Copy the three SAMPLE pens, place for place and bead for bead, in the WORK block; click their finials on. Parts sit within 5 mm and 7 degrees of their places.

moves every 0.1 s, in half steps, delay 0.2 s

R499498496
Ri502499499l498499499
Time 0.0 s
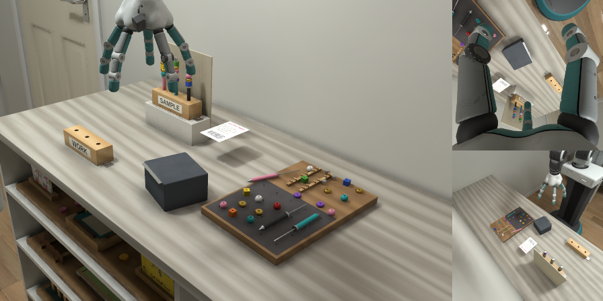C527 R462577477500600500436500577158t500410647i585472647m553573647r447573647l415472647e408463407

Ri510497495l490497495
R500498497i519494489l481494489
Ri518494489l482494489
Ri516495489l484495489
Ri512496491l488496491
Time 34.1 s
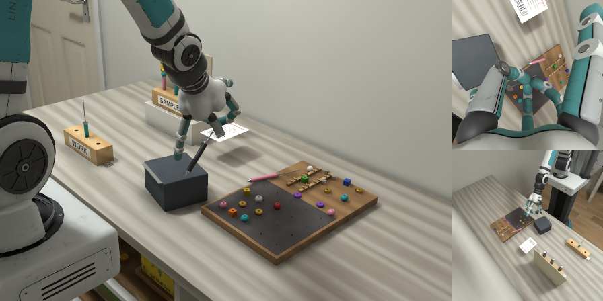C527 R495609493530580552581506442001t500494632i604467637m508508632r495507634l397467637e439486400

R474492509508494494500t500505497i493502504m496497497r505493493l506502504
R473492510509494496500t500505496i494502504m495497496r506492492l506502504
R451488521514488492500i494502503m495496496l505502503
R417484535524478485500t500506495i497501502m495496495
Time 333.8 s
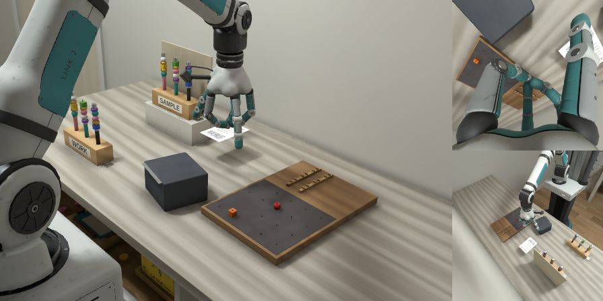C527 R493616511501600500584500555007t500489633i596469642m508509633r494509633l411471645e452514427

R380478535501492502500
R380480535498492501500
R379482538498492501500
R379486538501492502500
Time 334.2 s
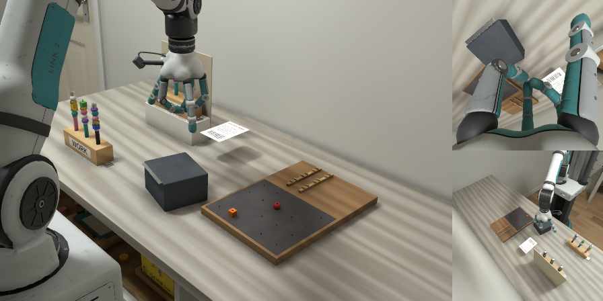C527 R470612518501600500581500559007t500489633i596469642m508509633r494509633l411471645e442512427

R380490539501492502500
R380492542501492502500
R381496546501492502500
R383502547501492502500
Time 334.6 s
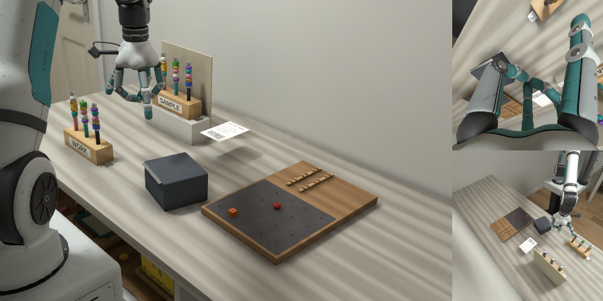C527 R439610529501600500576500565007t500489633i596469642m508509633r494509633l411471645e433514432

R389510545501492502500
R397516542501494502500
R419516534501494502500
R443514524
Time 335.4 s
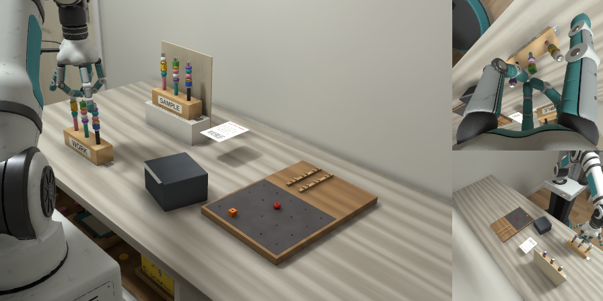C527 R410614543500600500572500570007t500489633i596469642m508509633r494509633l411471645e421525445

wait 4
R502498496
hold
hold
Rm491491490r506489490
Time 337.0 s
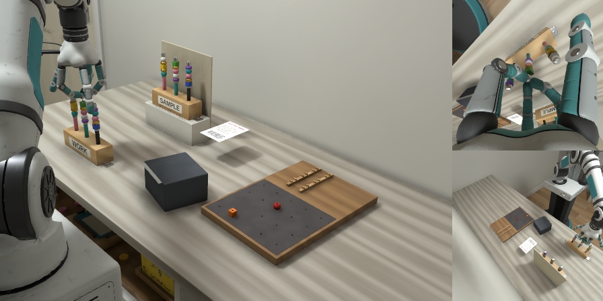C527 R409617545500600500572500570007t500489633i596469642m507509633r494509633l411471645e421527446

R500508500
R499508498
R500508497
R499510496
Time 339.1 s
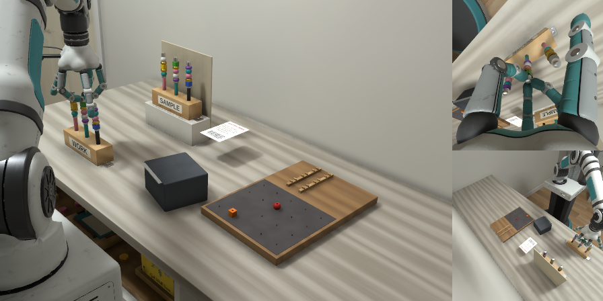C527 R409619545500600500572500570012t500486633i596469642m509511633r493511633l411471645e421528447

Rl488496492
Ri509497492l490497492
Rl490497492
hold
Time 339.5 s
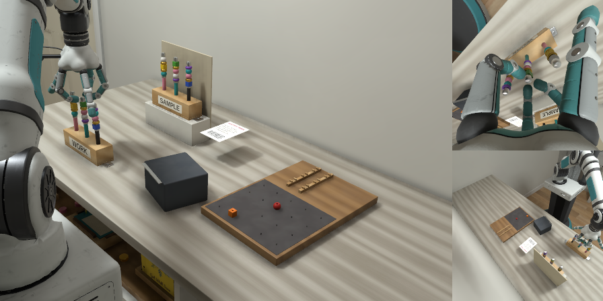C527 R409619545500600500572500570022t500481633i604466637m511515633r489515633l397467637e421528447

Ri506498495l495498496
hold
R499488496t500496500m502503500r498503500
R499472496t500493500m504506500r496505500
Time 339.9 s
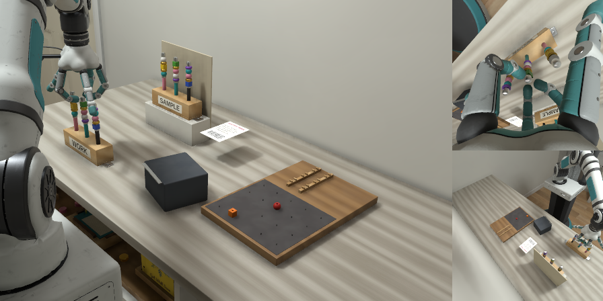C527 R409619545500600500572500570022t500481633i611464631m511515633r489516633l387463629e421528447

R486452491t500490500m506508500r494508500
R466438480t500492500m505507500r494507500
R451434473r496505500
R447436471
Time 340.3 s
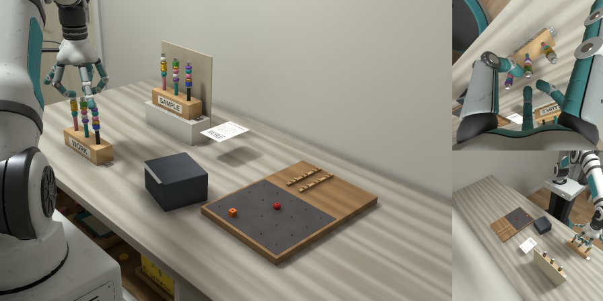C527 R407612544500600500572500570037t500473633i612464630m515521633r485521633l387463629e420524444

R454448477
R467462482
R482478488
hold
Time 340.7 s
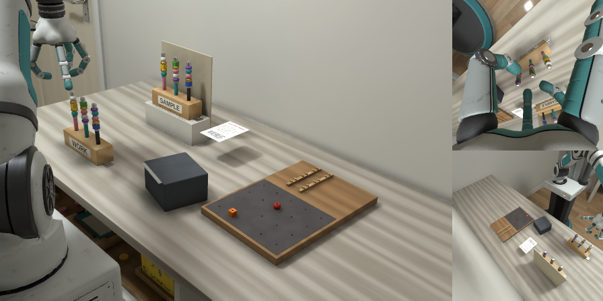C527 R396599539500600501572500570045t500470633i612464630m518524633r482525633l387463629e416521439

hold
hold
hold
hold
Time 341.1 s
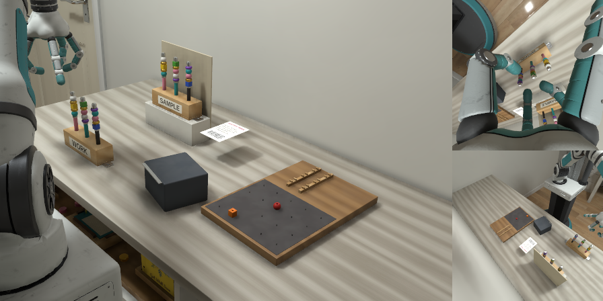C527 R395598538500600500572500570045t500470633i612464630m518524633r482525633l387463629e416520439

hold
hold
hold
hold
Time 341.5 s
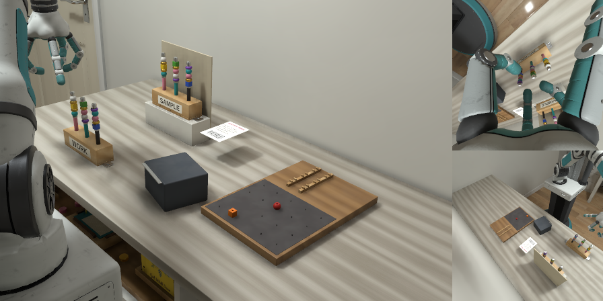C527 R395598538500600500572500570045t500470633i612464630m518524633r482525633l387463629e416520439

hold
hold
hold
hold
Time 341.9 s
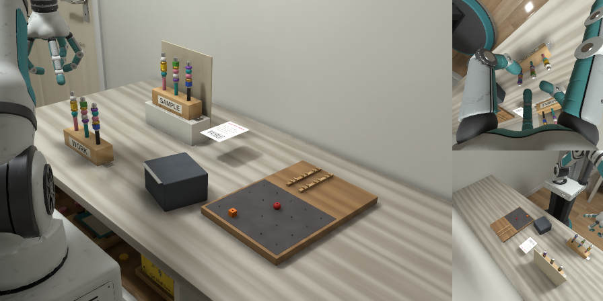C527 R395598538500600500572500570045t500470633i612464630m518524633r482525633l387463629e416520439

done
